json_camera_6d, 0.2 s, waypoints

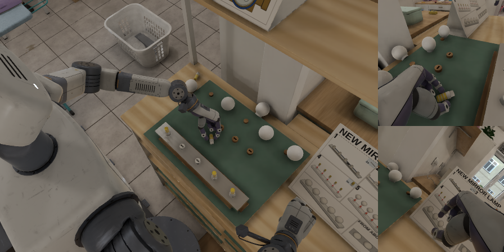R 305 245 854, 38 11 92, 45 -89 -8, 13, tips 15 27 124, 15 67 126, 6 44 74, -10 40 66, -21 39 59. L 86 41 1130, 11 88 46, -99 9 8, 9, tips 16 -29 124, 16 -63 125, 7 -43 74, -9 -40 65, -21 -39 59. Base. Camera 1022, -12 -51 -85
{"right": {"position": [0.305, 0.245, 0.854], "rotation": [-0.809, -0.446, 0.383, 0.452, -0.888, -0.081], "gripper": 0.013, "thumb": [0.015, 0.027, 0.124], "index": [0.015, 0.067, 0.126], "middle": [0.006, 0.044, 0.074], "ring": [-0.010, 0.040, 0.066], "little": [-0.021, 0.039, 0.059]}, "left": {"position": [0.086, 0.041, 1.130], "rotation": [-0.026, 0.465, -0.885, -0.993, 0.090, 0.077], "gripper": 0.009, "thumb": [0.016, -0.029, 0.124], "index": [0.016, -0.063, 0.125], "middle": [0.007, -0.043, 0.074], "ring": [-0.009, -0.040, 0.065], "little": [-0.021, -0.039, 0.059]}, "base": [0.000, 0.000, 0.000]}

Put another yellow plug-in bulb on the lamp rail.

{"right": {"position": [0.306, 0.245, 0.854], "rotation": [-0.809, -0.447, 0.383, 0.452, -0.888, -0.081], "gripper": 0.013, "thumb": [0.015, 0.027, 0.124], "index": [0.015, 0.067, 0.126], "middle": [0.006, 0.044, 0.074], "ring": [-0.010, 0.040, 0.066], "little": [-0.022, 0.039, 0.059]}, "left": {"position": [0.087, 0.043, 1.131], "rotation": [-0.028, 0.464, -0.885, -0.993, 0.091, 0.078], "gripper": 0.000, "thumb": [0.016, -0.042, 0.121], "index": [0.017, -0.053, 0.122], "middle": [0.007, -0.043, 0.071], "ring": [-0.009, -0.040, 0.062], "little": [-0.021, -0.039, 0.056]}, "base": [0.000, 0.000, 0.000]}
